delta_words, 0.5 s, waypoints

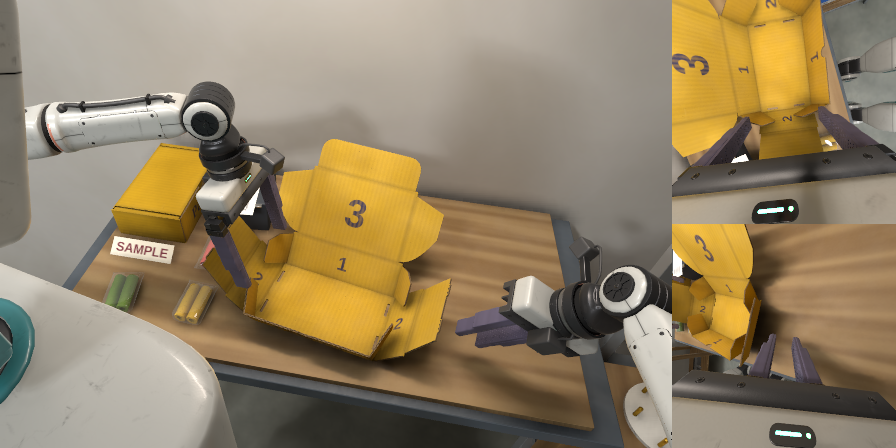R 238 636 404, -44 83 34, 84 52 -19, 30. L -101 600 534, 20 98 -6, -34 1 -94, 125. Base. Camera 1517, 3 71 71, 100 -4 0

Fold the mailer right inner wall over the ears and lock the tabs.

R right 0 L left 1 away 3 tipaway 0 B500500500
